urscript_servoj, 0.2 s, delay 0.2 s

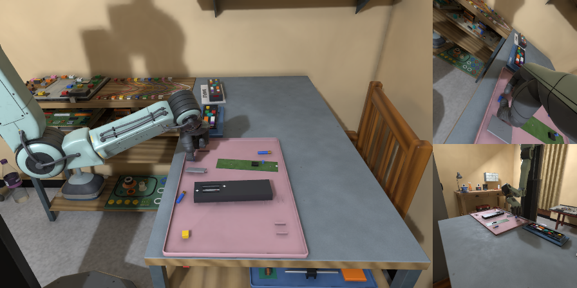R joints -3 6 101 34 -90 -61, 519 148 824, 0 2 -100, 35 94 2, 6, tips 22 39 129, 24 74 131, 8 52 90, -14 48 80. Torso joints 675. Camera 433 -659 1359, 17 84 -52, 98 -22 -3
servoj([-0.0531, 0.0978, 1.7702, 0.6011, -1.5694, -1.0689])
rq_move(243)
set_thumb([0.022, 0.039, 0.129])
set_index([0.024, 0.074, 0.131])
set_middle([0.008, 0.052, 0.090])
set_ring([-0.014, 0.048, 0.080])
set_torso([0.675])

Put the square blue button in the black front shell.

servoj([-0.0530, 0.0938, 1.7419, 0.6015, -1.5425, -1.0871])
rq_move(242)
set_thumb([0.022, 0.038, 0.129])
set_index([0.023, 0.074, 0.131])
